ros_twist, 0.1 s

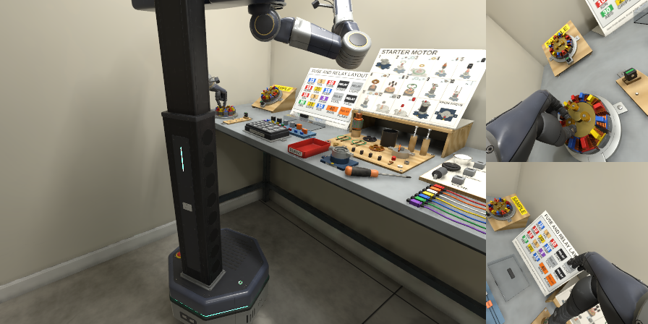R 462 -372 1237, 0 0 -100, 100 0 0, 96, tips 15 -12 123, 21 106 124, 4 106 125, -13 107 122, -28 104 102. L 482 264 921, 6 -2 -100, -96 27 -7, 3, tips 18 -34 124, 16 -59 125, 7 -45 63, -11 -43 56, -22 -42 51. Base. Camera -860 -659 1267, 79 46 -40, 50 -87 -1

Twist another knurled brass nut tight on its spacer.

right_twist: {linear: {x: 0.000, y: 0.000, z: 0.000}, angular: {x: 0.00, y: 0.00, z: 0.00}}
right_gripper: {position: 0.096}
right_thumb: {thumb_x: 0.000, thumb_y: 0.000, thumb_z: 0.000}
right_index: {index_x: 0.000, index_y: 0.000, index_z: 0.000}
right_middle: {middle_x: 0.000, middle_y: 0.000, middle_z: 0.000}
right_ring: {ring_x: 0.000, ring_y: 0.000, ring_z: 0.000}
right_little: {little_x: 0.000, little_y: 0.000, little_z: 0.000}
left_twist: {linear: {x: 0.000, y: 0.000, z: 0.000}, angular: {x: -0.01, y: 0.00, z: -0.66}}
left_gripper: {position: 0.000}
left_thumb: {thumb_x: 0.000, thumb_y: 0.000, thumb_z: 0.000}
left_index: {index_x: -0.002, index_y: 0.010, index_z: -0.011}
left_middle: {middle_x: 0.000, middle_y: 0.000, middle_z: 0.000}
left_ring: {ring_x: 0.000, ring_y: 0.000, ring_z: 0.000}
left_little: {little_x: 0.000, little_y: 0.000, little_z: 0.000}
cmd_vel: {linear: {x: 0.000, y: 0.000}, angular: {z: 0.00}}
